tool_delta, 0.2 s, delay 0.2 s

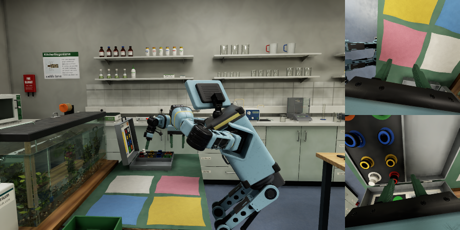R -209 459 1718, -25 97 -1, 9 1 -100, 44. L 25 336 1275, -1 100 1, -100 -1 9, 55. Base. Camera 579, 0 12 99, 100 1 0

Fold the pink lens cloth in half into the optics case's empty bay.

R540566486496504470503 L516499519500500500500 B500500500
